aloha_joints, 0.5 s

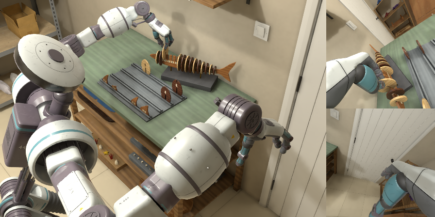R joints 33 109 20 98 105 -74 15, 616 -560 516, 0 0 -100, 100 0 0, 119, tips 21 -14 152, 30 130 154, 6 130 155. L joints 91 65 -43 71 97 -74 -56, 810 588 215, 18 8 -98, -62 79 -5, 1, tips 22 -46 153, 29 -68 154, 6 -67 154. Torso joints 421. Base. Camera 57 -1144 1360, 29 70 -65, 91 -41 -3
[1.586, 1.130, -0.751, 1.247, 1.694, -1.286, -0.981, 0.01, 0.022, -0.046, 0.153, 0.029, -0.068, 0.154, 0.006, -0.067, 0.154, 0.577, 1.909, 0.348, 1.719, 1.825, -1.294, 0.264, 1.00, 0.021, -0.014, 0.152, 0.030, 0.130, 0.154, 0.006, 0.130, 0.155, 0.421, 0.000, 0.000, 0.000]

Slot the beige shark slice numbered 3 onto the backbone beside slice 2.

[1.555, 1.137, -0.772, 1.248, 1.712, -1.240, -1.001, 0.00, 0.023, -0.062, 0.148, 0.029, -0.059, 0.151, 0.007, -0.062, 0.152, 0.575, 1.908, 0.347, 1.719, 1.824, -1.293, 0.264, 1.00, 0.021, -0.014, 0.152, 0.030, 0.130, 0.154, 0.006, 0.130, 0.155, 0.422, 0.000, 0.000, 0.000]
